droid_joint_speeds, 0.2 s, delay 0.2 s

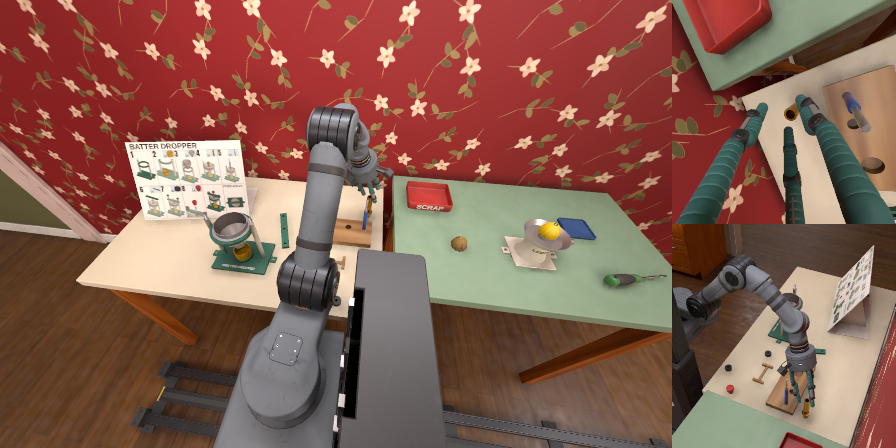R joints 98 -1 36 92 -33 40 -110, -83 -644 126, -25 -30 -92, -37 91 -20, 50. Torso joints 683. Base. Camera -49 91 755, 9 -66 -74, -99 -14 0

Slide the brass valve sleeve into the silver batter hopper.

[0.00, 0.00, 0.00, 0.02, -0.01, -0.02, 0.03, 0.61, 0.000, 0.000, 0.000, 0.00]
